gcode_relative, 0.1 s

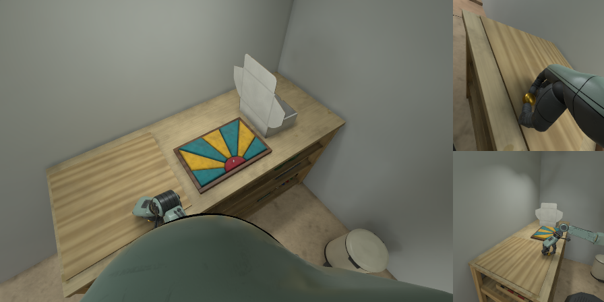R 430 222 12, 0 0 -100, 54 84 0, 13, tips 23 33 128, 23 78 130, 8 52 86, -13 49 76. Base. Camera 100 -19 872, 56 -15 -82, -27 -96 0

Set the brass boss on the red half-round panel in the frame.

G91 G1 X4.3 Y-2.4 Z13.1 A0.0 B0.0 C0.0 S0.0
M100 (middle) 0.0 -0.3 -1.2
M100 (ring) 0.0 0.0 -1.0
